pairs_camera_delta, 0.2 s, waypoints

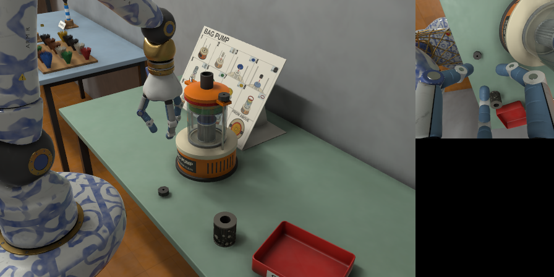R -104 -26 947, 0 85 53, 100 4 -8, 40, tips 0 -28 147, 24 14 146, -24 14 147. Base. Camera 665, 0 -85 -53

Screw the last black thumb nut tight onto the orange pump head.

position x=-10 y=+101 z=+28 rotation rx=-0.1 ry=-37.0 rz=-23.0 grip=-1 thumb thumb_x=+0 thumb_y=+0 thumb_z=+0 index index_x=+0 index_y=+0 index_z=+0 middle middle_x=+0 middle_y=+0 middle_z=+0 | base forward=+0 left=+0 turn_left=+0.0
